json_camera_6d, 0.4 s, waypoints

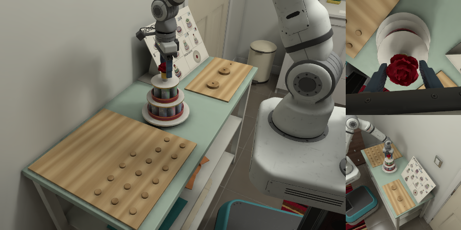R -25 -166 1002, 0 79 62, -32 -58 75, 57. Base. Camera 1447, 0 -79 -62
{"arm": {"position": [-0.025, -0.166, 1.002], "rotation": [-0.946, 0.202, -0.254, -0.324, -0.582, 0.745], "gripper": 0.057}, "base": [0.000, 0.000, 0.000]}

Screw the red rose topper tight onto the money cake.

{"arm": {"position": [-0.027, -0.168, 1.004], "rotation": [-0.333, 0.583, -0.741, -0.943, -0.203, 0.264], "gripper": 0.057}, "base": [0.000, 0.000, 0.000]}
